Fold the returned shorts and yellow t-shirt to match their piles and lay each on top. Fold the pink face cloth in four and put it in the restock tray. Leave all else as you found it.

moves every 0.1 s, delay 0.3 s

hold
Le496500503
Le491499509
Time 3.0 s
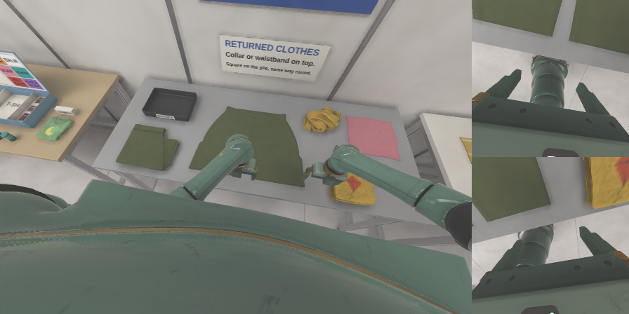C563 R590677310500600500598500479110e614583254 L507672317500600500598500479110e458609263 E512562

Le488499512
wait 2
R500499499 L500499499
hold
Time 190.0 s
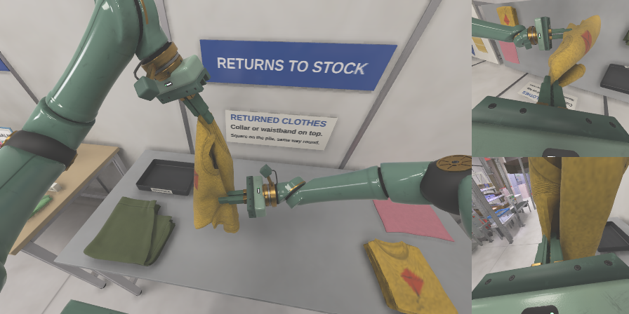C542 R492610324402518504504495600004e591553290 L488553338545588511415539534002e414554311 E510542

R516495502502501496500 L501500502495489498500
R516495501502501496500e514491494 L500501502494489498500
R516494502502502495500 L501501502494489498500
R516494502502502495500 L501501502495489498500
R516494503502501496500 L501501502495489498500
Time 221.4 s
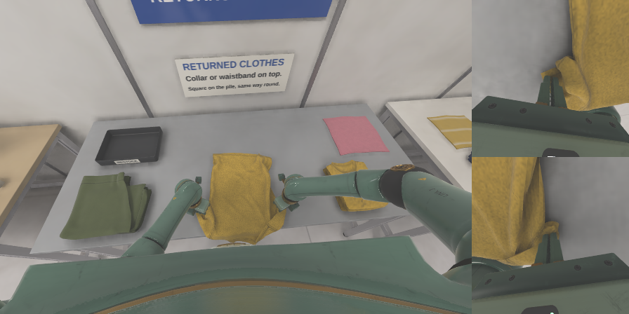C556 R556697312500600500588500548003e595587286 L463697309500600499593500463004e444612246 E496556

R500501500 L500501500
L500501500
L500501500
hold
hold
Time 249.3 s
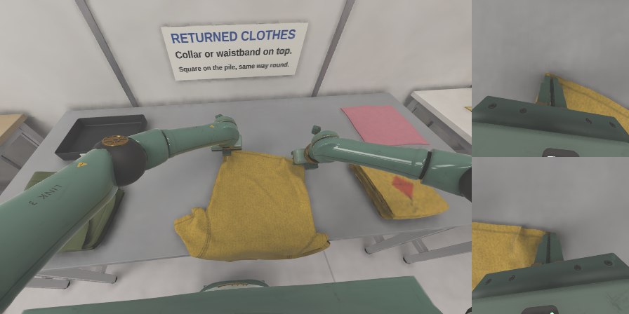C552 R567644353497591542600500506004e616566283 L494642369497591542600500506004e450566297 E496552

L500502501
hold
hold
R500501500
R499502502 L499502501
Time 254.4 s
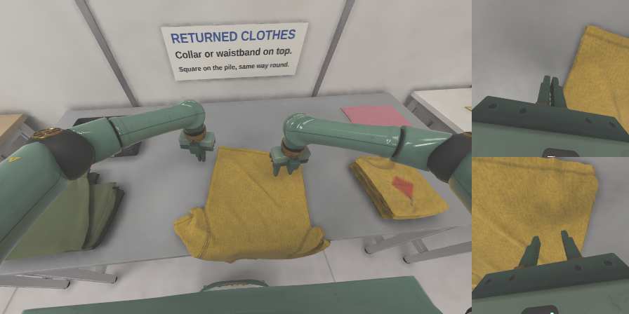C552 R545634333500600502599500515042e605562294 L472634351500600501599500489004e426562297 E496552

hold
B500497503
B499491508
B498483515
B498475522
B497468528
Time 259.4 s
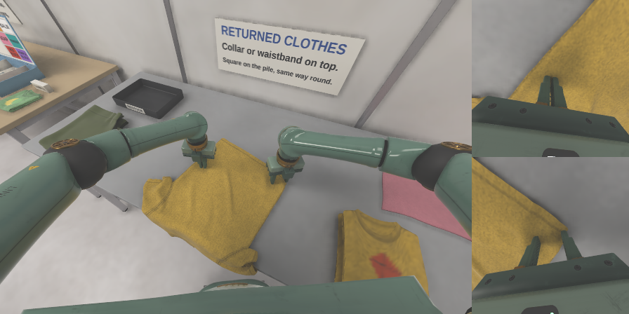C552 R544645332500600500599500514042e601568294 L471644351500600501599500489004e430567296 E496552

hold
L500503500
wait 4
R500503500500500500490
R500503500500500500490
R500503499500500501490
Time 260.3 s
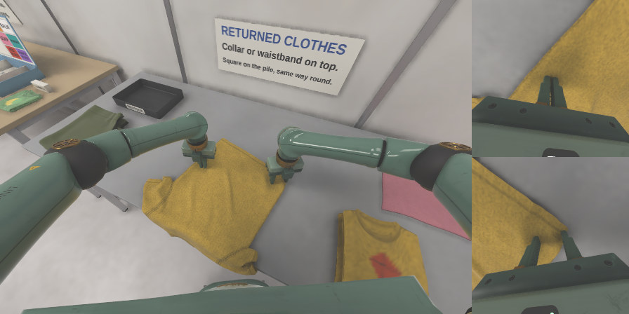C552 R544645332500600500599500514042e601568294 L472644351500600501599500489004e430567296 E496552

R500503499500500501490
R500503500499500500490 L500502499
R500503500499500500490
R500503500500500500493 L500503500
R500503499500500500493
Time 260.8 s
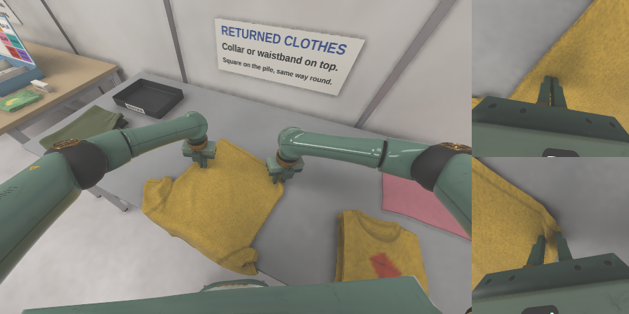C552 R544645332500600501599500514022e601568294 L472644351500600501599500489004e430567296 E496552

R501503499
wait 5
R501504499
hold
hold
R501503499
hold
hold
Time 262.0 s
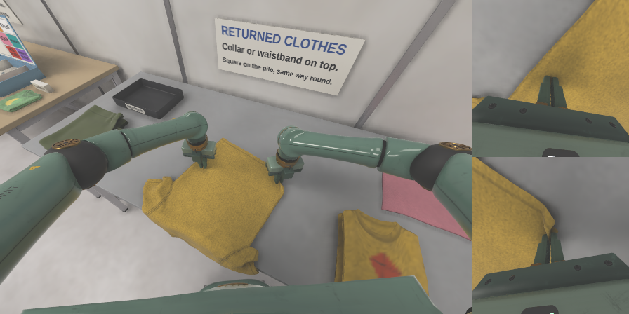C552 R544645333500600500599500514005e601568294 L472644351500600501599500489004e430567296 E496552

R501504500
hold
hold
R501503499
hold
hold
hold
R501504500
hold
hold
R501503500
hold
hold
hold
R501504500
hold
hold
R501503500
L500504500
hold
L500503499
R501504500
hold
hold
R501503500
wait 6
R501504500
hold
R501503499
L500504500
hold
L500503499
R501504500
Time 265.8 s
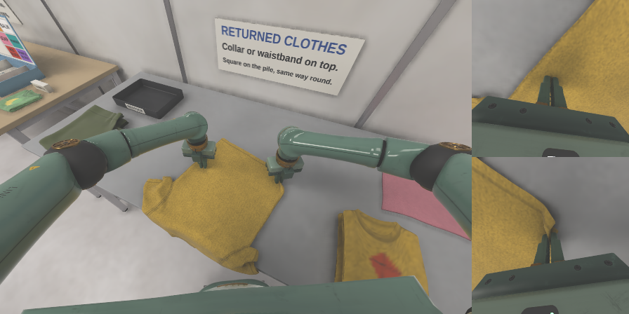C552 R544645332500600500599500514005e601568294 L472644351500600501599500489004e430567296 E496552

hold
hold
R501503500
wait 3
R502502502500499500500 L500503500499500499500
R502500506 L500503501499499499500
R503498510500498500500 L499503502499498500500
R503497513500498500500 L499503503
R503497514501498500500 L499503504500498500500
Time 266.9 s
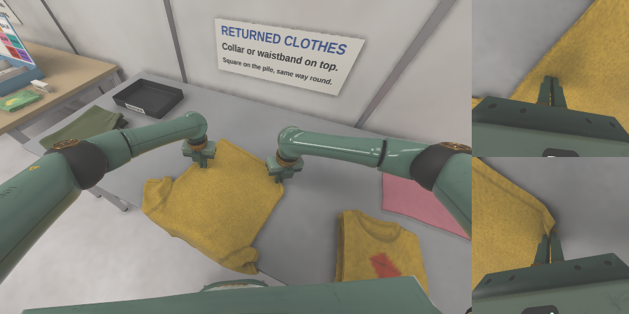C552 R544645333500600500599500515005e601568294 L472644351500600500599500489004e430567296 E496552

R503498515501497500500 L499503503500498500500
R503499515500497500500 L499503503500498500500
R502499515500497500500 L499503503500498500500
R502499515500497500500 L499503503500498500500
R502500516500497500500 L499503503500498500500
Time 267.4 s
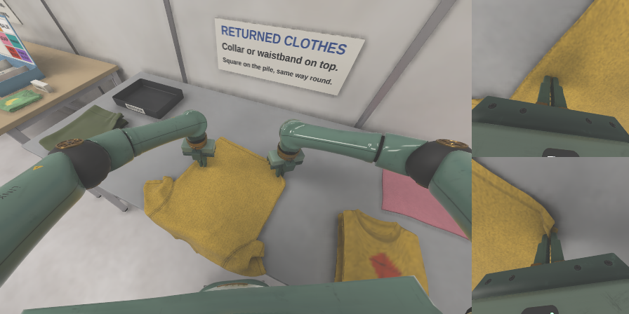C552 R546644340500600500598500520005e599568295 L471644353500600499600500493004e431567296 E496552

R502500516500497500500 L499503504500498500500
R502500515501497500500 L499503503500498500500
R501500515501497500500 L499504503500498500500
R501500516500497499500 L500504503500498500500
R501499516500497499500 L499504503500498501500
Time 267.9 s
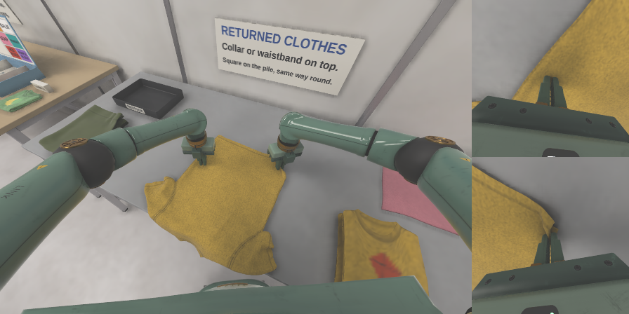C552 R547644347499600500597501525005e595568297 L471644354501600499600499496004e433567297 E496552

R501499516501497500500 L499504503500498501500
R501500516501497500500 L499504503500498500500
R501500515500497500500 L499504502500498500500
R500500513500498500500 L499504501
R500500509500498500500 L499504501500499500500
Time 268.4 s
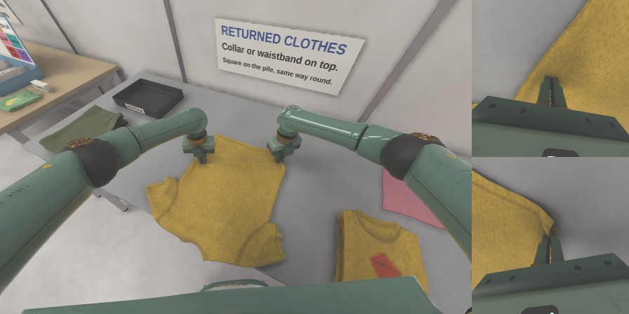C552 R547644356500600500595500530005e589568300 L471644356500600499600500500004e436567297 E496552

R500500505
hold
hold
hold
hold
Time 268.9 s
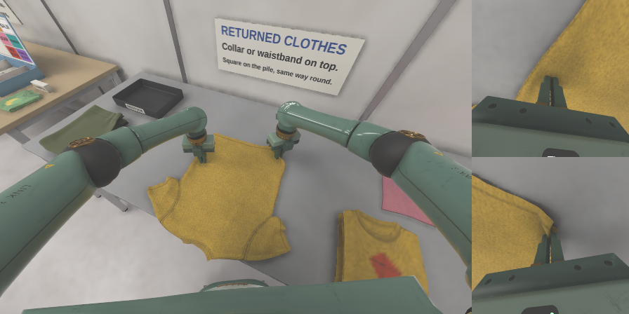C552 R548644360500600500594501534005e584568302 L471644357501600499600499502004e437567297 E496552

hold
R500500501
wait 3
L501493498500501501500
L502483496500502501500
R500500500 L506474493500504501500
L509473489500505500500
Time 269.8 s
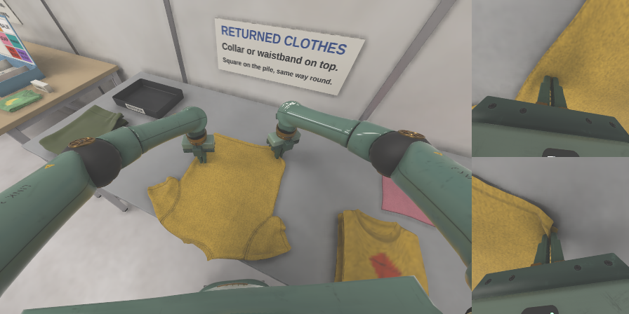C552 R548644360500600500594500533005e584568302 L471644357501600499600499502004e437567297 E496552

L514478483500505500500
L517484479500505500500
L521488474500505500500
L524490469499505500500
L528491465499505500500e499493502
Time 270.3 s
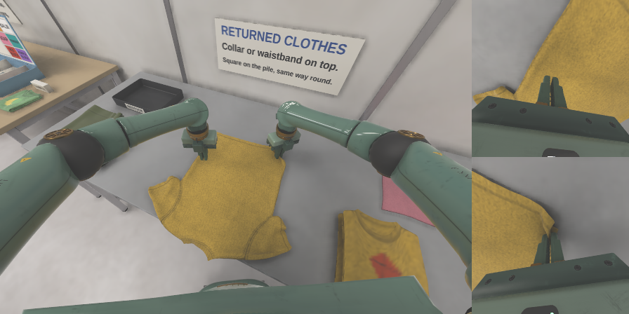C552 R548644360500600500594500533005e584568301 L475633351499600500600501494004e428562298 E496552

L530491463499505500500
L531493461499505499500
L533494460499505499500
L533495459499505500500
L533495460500505500500
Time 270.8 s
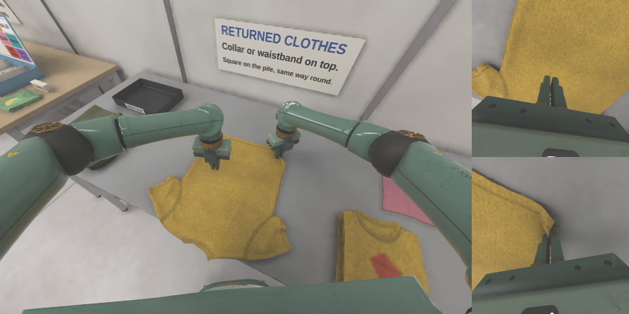C552 R548644360500600500594500534005e584568301 L487628336499600500599501486004e427559298 E496552

L532497461500505500500
L531498463499505500500
L530500465499505500500
L529501466499505499500
L528503466500505499500
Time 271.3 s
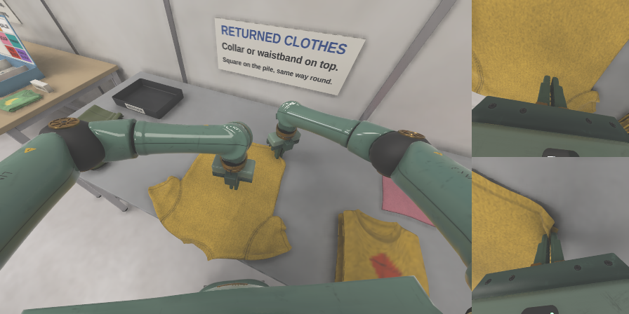C552 R548644360500600500594500533005e584568301 L505626314499600501597501477004e437558300 E496552

L528506467500506500500
L529508468500506500500
L529510468500506500500
L528511468500505499500
L526511470500505499500
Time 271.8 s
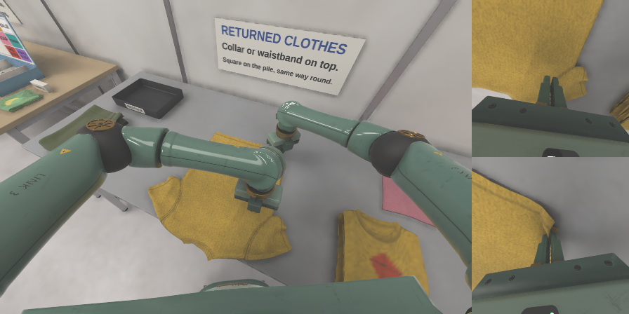C552 R548644360500600500594500534005e584568301 L519628298499600500595501468004e448559299 E496552

L521510476500504500500
L516508482500503500500
L509504490
hold
hold
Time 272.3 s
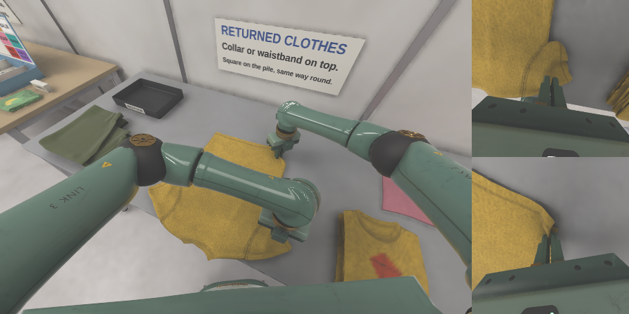C552 R548644360500600500594500533005e584568301 L533634282499600500591501459004e465565294 E496552

hold
L500503499500500499540
L501508498500500499540
L501511498500500500530
L502512498
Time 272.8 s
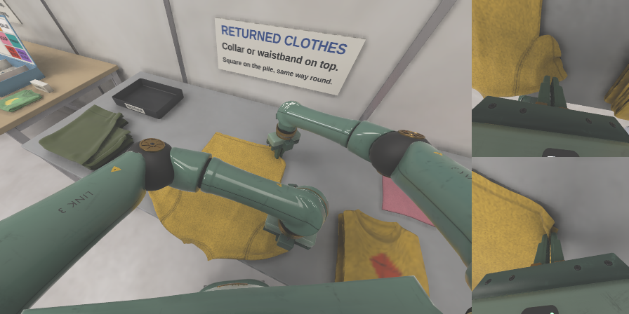C552 R548644360500600500594500534005e584568301 L535635280499600500591501459004e466565294 E496552

L502512497500501500500e501512494
L502512497500501499500
L502511497
L502509498
L501505499
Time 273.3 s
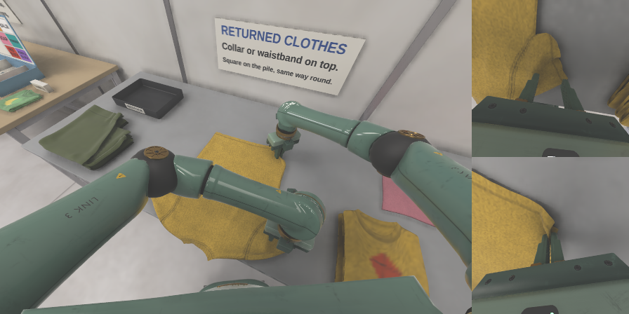C552 R548644360500600500594500533005e584568301 L536641279500600500591500458045e467571291 E496552

hold
hold
hold
hold
L500500499
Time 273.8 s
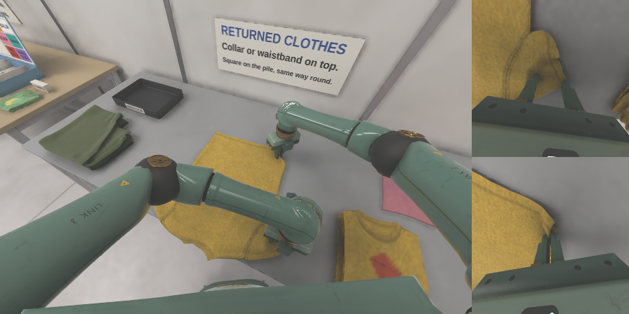C552 R548644360500600500594500533005e584568301 L536644279500600500591500458045e467572290 E496552

L500502499
hold
L500502500
L500502500
L500503499
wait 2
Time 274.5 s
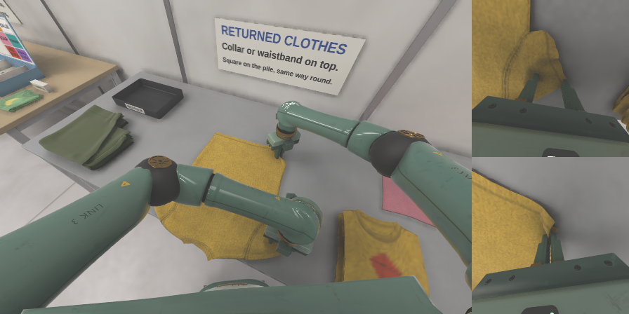C552 R548644360500600500594500534005e584568301 L536645279500600500591500458045e467573290 E496552

hold
L499502500499500499490
L496502501499500499490
L494502502500500500490
L493503502500500500490
L493503502500499500490
L493502502500499500490
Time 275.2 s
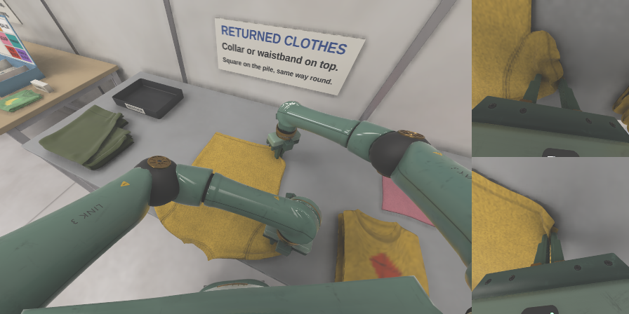C552 R548644360500600500594500534005e584568301 L536645279501600500591499458035e466573290 E496552

L495503502499500500491
L496503502499500500493
L496502501
L497503501500500500495
hold
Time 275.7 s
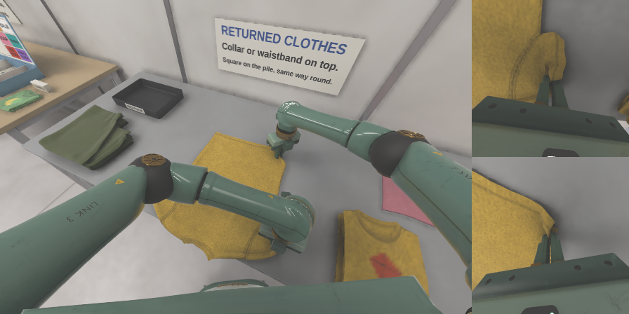C552 R548644360500600500594500534005e584568301 L533645280501600500591499458007e464573291 E496552

hold
L499502500
hold
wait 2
R499498500501503500500 L498497501
R499496500501506500500 L496490501
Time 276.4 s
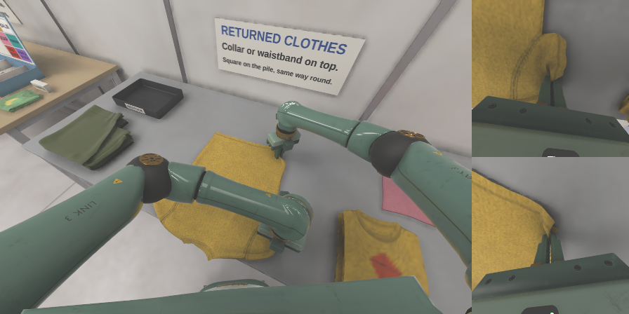C552 R548644360500600500594500533005e584568301 L532645280501600499591499458003e463573292 E496552

R499494501500510500500 L495482502501499501500
R498493501500512500500 L494477502
R497491501500513499500 L492475503
R497490500500513499500 L490475504500500501500
R495489501500513500500 L489475505
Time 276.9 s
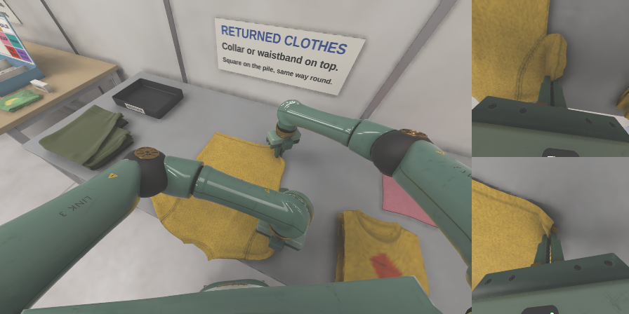C552 R547642361500600500597500523005e584567301 L531640281500600500591500459003e462570293 E496552

R495489502500513500500 L488476505
R494488502500513500500 L486477506
R493489502500513500500 L484479506
R492490503500512500500 L482480507
R492490504501512500500 L481481507
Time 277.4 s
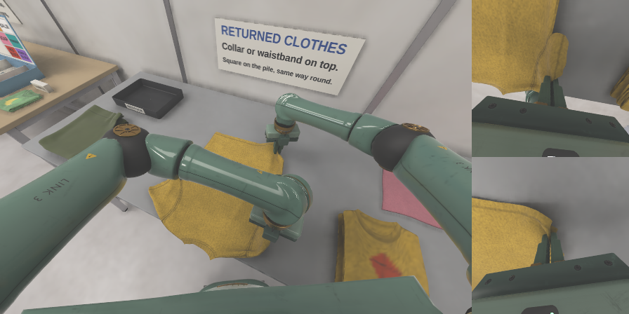C552 R545637362500600500600500498005e583564303 L525626284500600501591500459003e455558299 E496552

R491490503501512500500 L479483508
R490492503500512500500 L478486508e477492502
R490494504500513500500 L477489509
R490494504500513500500 L476492509
R489495504500513500500 L475494510
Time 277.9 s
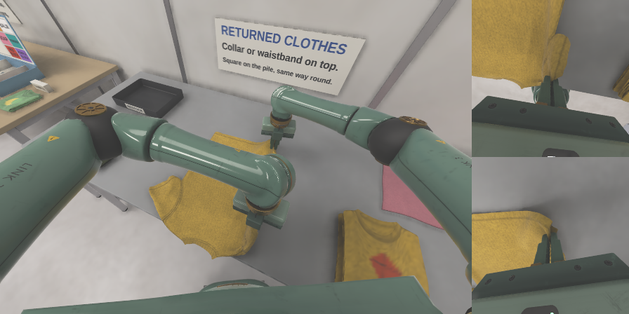C552 R540632363500600500597500476005e580562305 L514616288500600501591500458003e444551302 E496552

R489496504501513500500 L475495510
R489499504501513500500 L475497510
R490500504500513500500 L475501510
R490502504500514500500 L475506510
R491503504501514500500 L476509509
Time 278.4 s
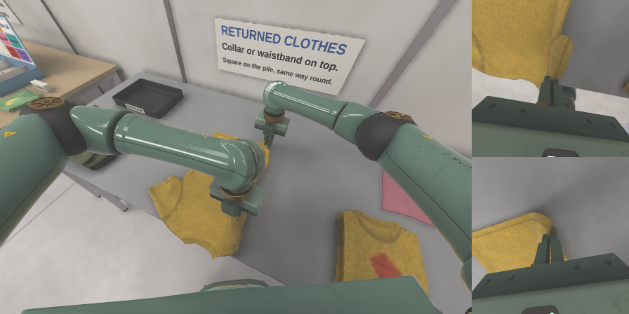C552 R535630366500600501589500455005e575561306 L503614293500600500591500458003e433549301 E496552

R494505502501514500500 L478512508e479511492
R497506501501514500500 L481514507e482514492
R499508500500515500500 L484517506
R499509500500515501500 L487520505
R500509500501514501500e495500500 L491522504
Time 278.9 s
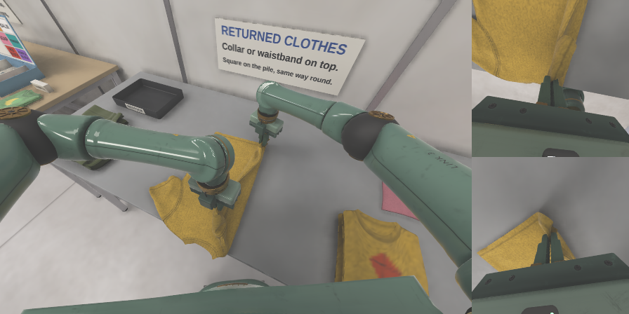C552 R531632367501600500575500434005e568561307 L491618298500600500591500458003e420551298 E496552

R502509499501514500500e497500500 L495523501
R504509498500514500500e500503499 L498523500
R507510496500514500500 L499524499
R509508497500514500500 L502523499
R509507496500513500500 L504522498
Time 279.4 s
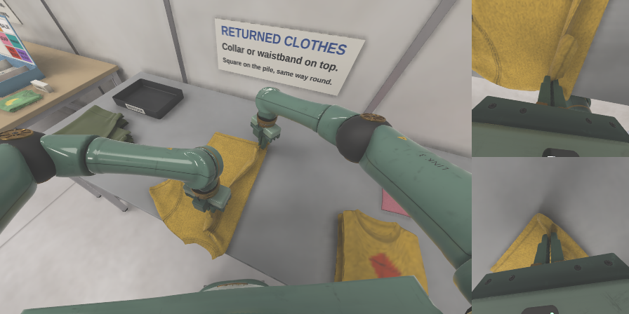C552 R531637368500600501555500417005e565562307 L486629300499600500591500459003e415559294 E496552

R508505496500511500500 L505518497
R507503497500508500500 L505513497
R503501498500504500500 L504506498
R501501499
hold
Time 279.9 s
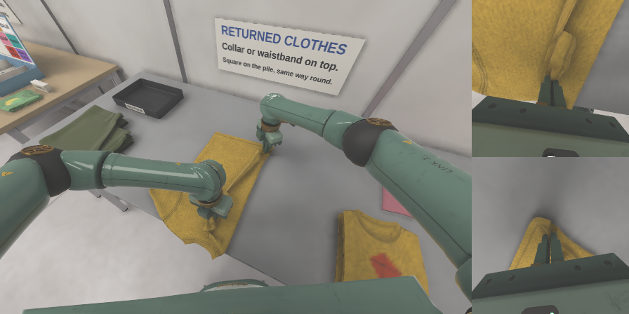C552 R535641366500600500535500406005e569564306 L487640299499600500591501458003e417567292 E496552

hold
L500500499
hold
R500499499
R500498499
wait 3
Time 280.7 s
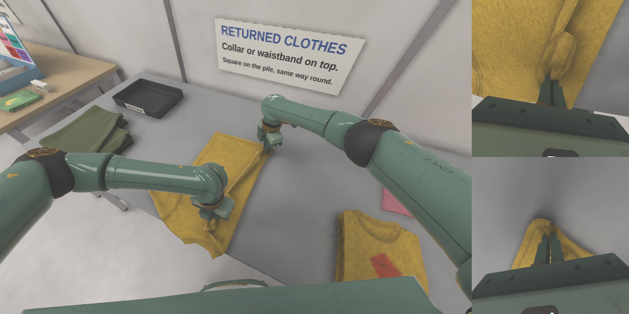C552 R536641365500600500533500406005e570564305 L488641299500600500591501459003e418569292 E496552

R500499500500498500500 L501494499
R500497500500495500500 L503487499
R499496500500493500500 L506481498
R500495500500491500500 L508477497
R499495499500489500500 L509476496
R500494499500489500500 L510477496
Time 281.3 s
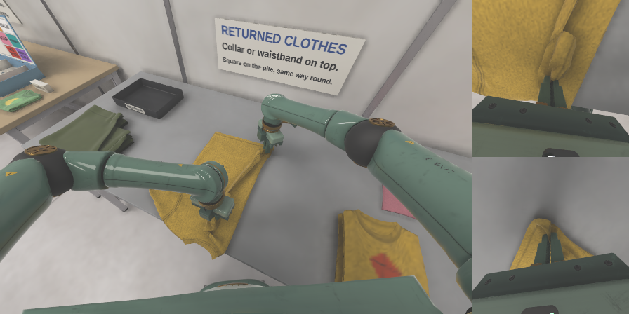C552 R536641365500600500536500407005e570564305 L488639299500600500591501459003e418567293 E496552

R500494500500488500500 L512479495
R501494500500487500500 L513479495
R502494499500486500500 L515480493
R503494498500485500500 L517481492
R505494497500484500500 L519483492
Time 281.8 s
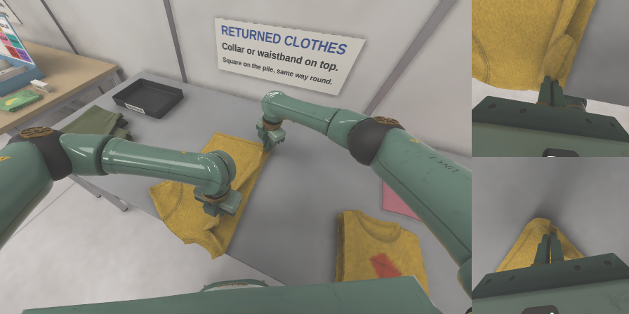C552 R536638365500600500555500417005e572563306 L494626297500600500591501459003e423558298 E496552

R506495497500484500500 L520485492
R506496497499484500500 L519490492
R507498497499484500500 L518496492e518502502
R506500497500484500500 L518500492499500499500
R507502496500485500500 L518503492
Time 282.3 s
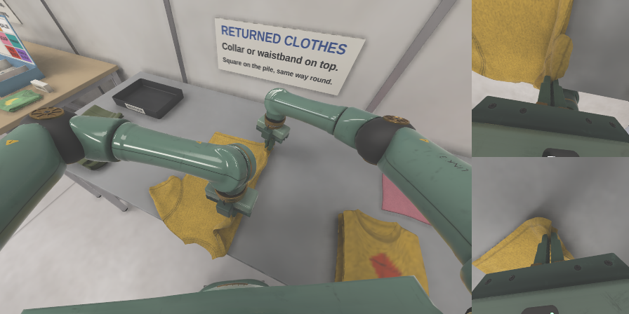C552 R538635365500600501574500433005e575562305 L502618293499600500591501459003e431553300 E496552

R508503496500485500500 L518505492
R508504496500484500500 L517506492
R508505496500484500500 L516507493
R507505496500485500500e507500498 L514510494
R507506497500485500500 L514516494
